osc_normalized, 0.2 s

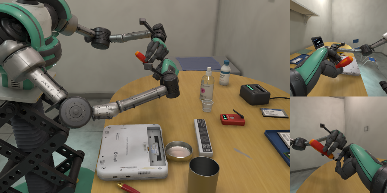R 515 45 182, -40 78 -49, 50 63 60, 0, tips 17 38 107, 19 53 108, 7 45 63, -10 43 56, -22 42 51. L 475 41 229, -51 -58 -63, -43 81 -40, 14, tips 15 -32 124, 24 -61 125, 6 -60 125, -11 -43 56, -22 -42 51. Camera 439 -1012 574, 2 90 -43, 100 -3 0

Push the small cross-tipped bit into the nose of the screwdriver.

[0.000, 0.000, 0.000, 0.000, 0.000, 0.000, 0.90, 0.003, -0.031, 0.005, -0.003, 0.052, 0.001, 0.000, 0.000, 0.010, 0.001, -0.014, 0.015, 0.001, -0.006, 0.012, 0.000, 0.000, 0.000, 0.000, 0.000, 0.000, 1.00, 0.000, 0.000, 0.000, 0.000, 0.000, 0.000, 0.000, 0.000, 0.000, 0.000, 0.000, 0.000, 0.000, 0.000, 0.000]
